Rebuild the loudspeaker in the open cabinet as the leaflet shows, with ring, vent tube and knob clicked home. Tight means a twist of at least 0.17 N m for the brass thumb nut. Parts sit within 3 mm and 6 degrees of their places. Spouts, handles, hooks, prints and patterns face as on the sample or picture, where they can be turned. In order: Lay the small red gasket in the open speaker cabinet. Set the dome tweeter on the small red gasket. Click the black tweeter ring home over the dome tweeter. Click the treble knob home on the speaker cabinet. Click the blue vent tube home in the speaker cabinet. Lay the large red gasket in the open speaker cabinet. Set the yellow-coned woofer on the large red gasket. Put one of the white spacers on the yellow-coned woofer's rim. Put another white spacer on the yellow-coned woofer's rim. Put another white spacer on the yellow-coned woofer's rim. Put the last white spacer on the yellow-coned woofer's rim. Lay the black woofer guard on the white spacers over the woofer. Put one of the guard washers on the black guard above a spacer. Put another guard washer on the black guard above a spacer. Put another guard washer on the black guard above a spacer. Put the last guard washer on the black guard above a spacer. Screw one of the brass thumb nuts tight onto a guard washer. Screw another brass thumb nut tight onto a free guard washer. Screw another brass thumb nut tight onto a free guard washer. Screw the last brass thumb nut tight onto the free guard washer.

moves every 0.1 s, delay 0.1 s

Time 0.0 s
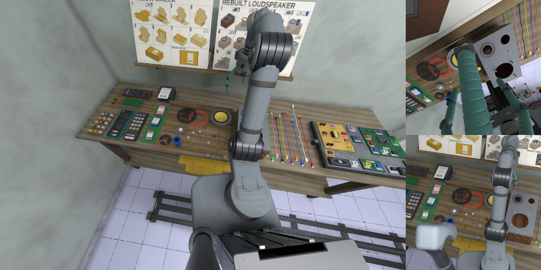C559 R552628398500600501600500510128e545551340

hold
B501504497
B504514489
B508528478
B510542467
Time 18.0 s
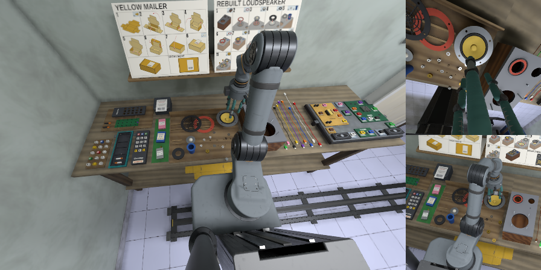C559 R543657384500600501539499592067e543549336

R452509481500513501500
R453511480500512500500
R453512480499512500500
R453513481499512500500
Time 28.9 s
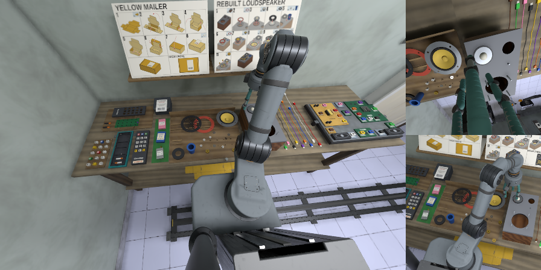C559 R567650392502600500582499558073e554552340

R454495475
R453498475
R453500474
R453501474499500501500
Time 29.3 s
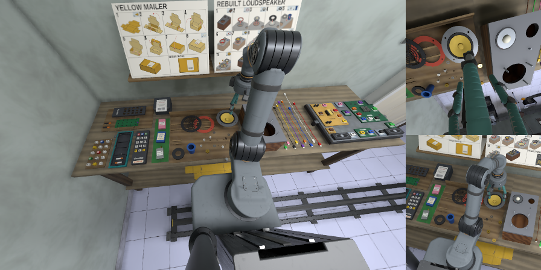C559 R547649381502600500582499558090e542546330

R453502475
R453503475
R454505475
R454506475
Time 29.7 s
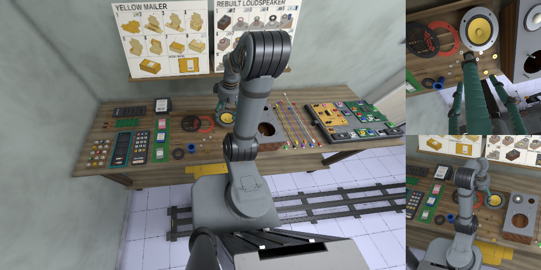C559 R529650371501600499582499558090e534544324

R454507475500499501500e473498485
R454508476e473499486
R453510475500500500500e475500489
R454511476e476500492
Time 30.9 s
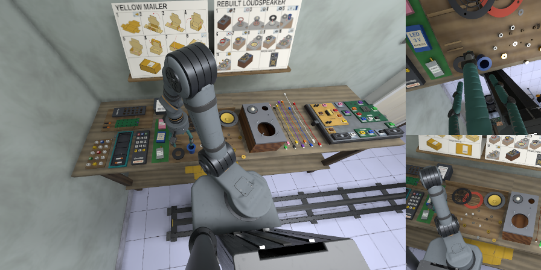C559 R470672339501600500582499558090e491549316

R478535489
R487532494
R495523498
R499514499
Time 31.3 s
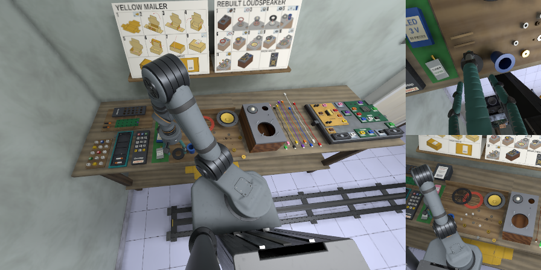C559 R463684336501600500582499558090e480555320

R500506500
hold
hold
hold
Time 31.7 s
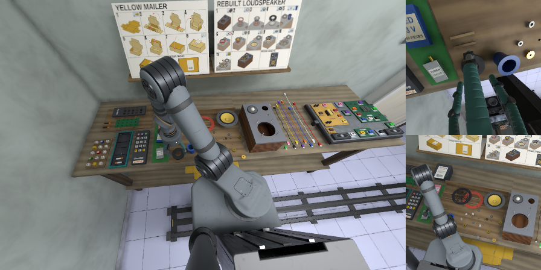C559 R463687336500600500582500558090e478558322

hold
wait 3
R500506500
R500513500
R500517499
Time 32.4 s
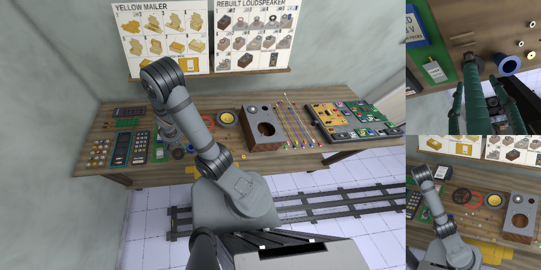C559 R463690336500600500582500558090e476560324

R500518499
R500515499
R500511500
R500506500
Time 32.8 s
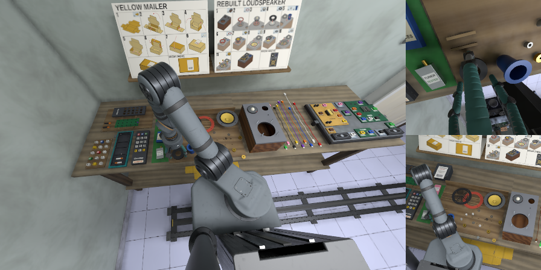C559 R463696335500600500582500558090e472565327

hold
hold
R500500500500500500478
hold
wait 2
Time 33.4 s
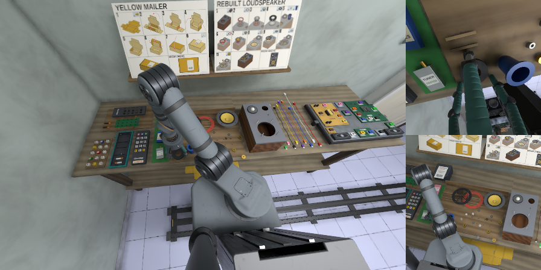C559 R463697336500600500582500558090e472565327

hold
hold
hold
hold
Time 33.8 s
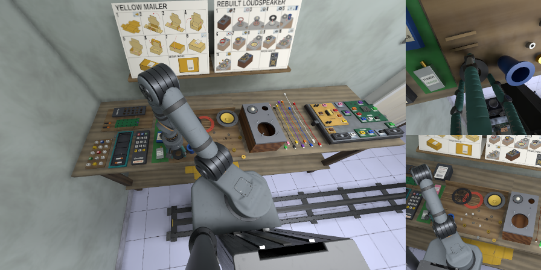C559 R463697336500600500582500558077e472565327

hold
hold
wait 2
R500493500
R500484500
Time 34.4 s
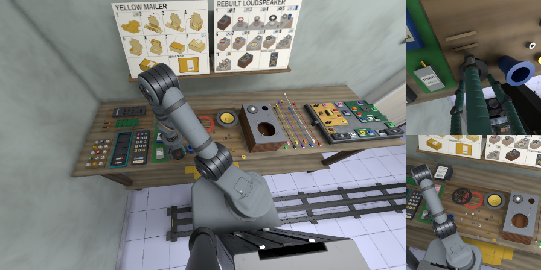C559 R463696335500600500582500558076e473564327

R501471500
R503460501500500500500
R510453506
R519452510
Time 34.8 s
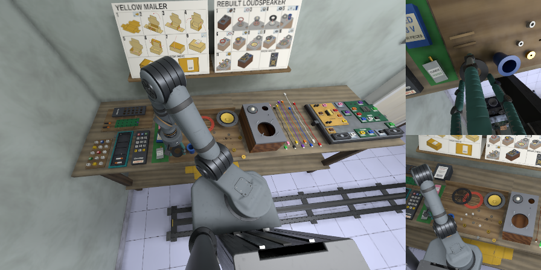C559 R464682336500600500582500558076e484553319

R529458515
R537464520
R542471523
R545475525
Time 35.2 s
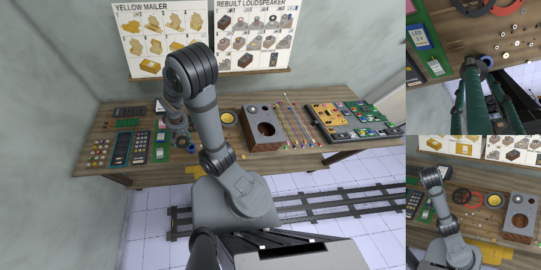C559 R477665343499600500581500558076e503545314

R546480525
R547482526
R547485526
R548487526
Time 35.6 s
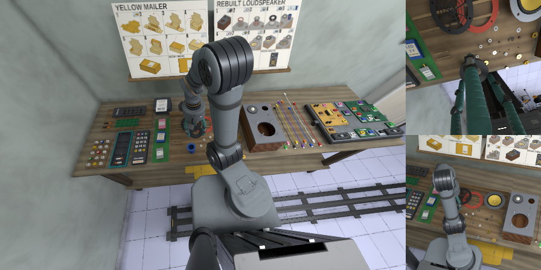C559 R497656354500600500581500558076e518543314

R548488526
R548490526
R549492526
R549493526
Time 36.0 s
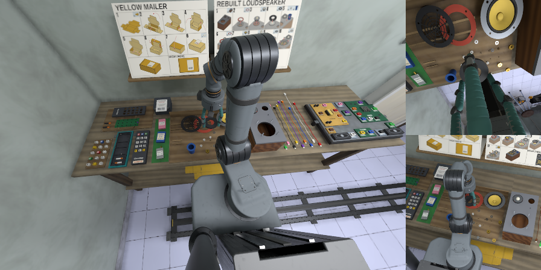C559 R518651365500600500581500558076e529544319

R548494526
R548495526
R549496527
R549498527
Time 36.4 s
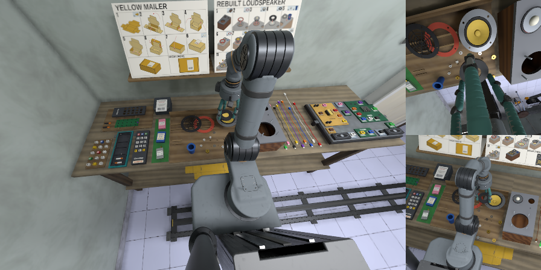C559 R536649375500600500581500558076e537545325

R549500527
R550501527
R549503526
R548506526
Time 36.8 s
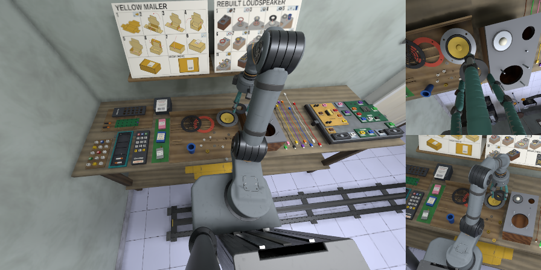C559 R558648387500600499581500558076e549549335

R545510525
R539514522
R528517515
R516517509
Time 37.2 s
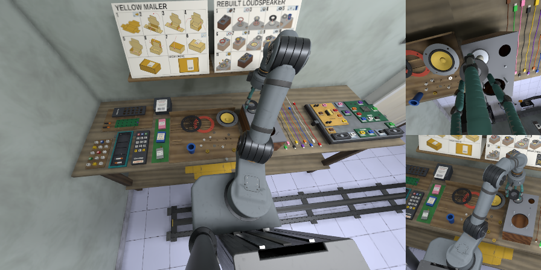C559 R579653398500600499581501558076e563558347

R506513505
R502510502
R500508500
R500507500
